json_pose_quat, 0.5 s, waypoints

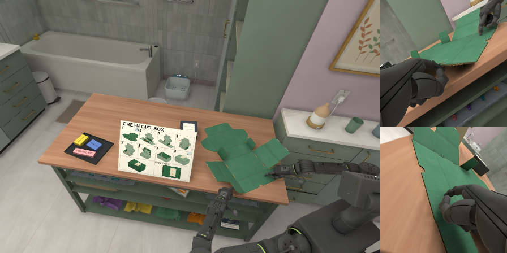R 421 -139 0, 9 10 -99, 66 74 13, 0, tips 27 65 80, 22 95 101, 5 34 54, -8 31 50, -19 32 46. L 407 189 11, 8 -42 -90, -76 56 -33, 0, tips 27 -65 79, 24 -91 103, 5 -34 54, -8 -32 49, -18 -31 46. Base. Camera 9 671 1074, 64 -32 -70, -38 -92 8
{"right": {"position": [0.421, -0.139, 0.000], "rotation": [0.025, 0.354, 0.933, 0.062], "gripper": 0.000, "thumb": [0.027, 0.065, 0.080], "index": [0.022, 0.095, 0.101], "middle": [0.005, 0.034, 0.054], "ring": [-0.008, 0.031, 0.050], "little": [-0.019, 0.032, 0.046]}, "left": {"position": [0.407, 0.189, 0.011], "rotation": [0.054, 0.418, -0.881, 0.214], "gripper": 0.000, "thumb": [0.027, -0.065, 0.079], "index": [0.024, -0.091, 0.103], "middle": [0.005, -0.034, 0.054], "ring": [-0.008, -0.032, 0.049], "little": [-0.018, -0.031, 0.046]}, "base": [0.000, 0.000, 0.000]}

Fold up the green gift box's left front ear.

{"right": {"position": [0.421, -0.140, -0.009], "rotation": [0.019, 0.353, 0.934, 0.041], "thumb": [0.028, 0.065, 0.080], "index": [0.025, 0.080, 0.106], "middle": [0.005, 0.033, 0.054], "little": [-0.019, 0.031, 0.046]}, "left": {"position": [0.410, 0.141, 0.041], "rotation": [0.040, 0.419, -0.894, 0.153], "thumb": [0.027, -0.066, 0.079], "index": [0.032, -0.100, 0.098], "middle": [0.005, -0.033, 0.054]}}
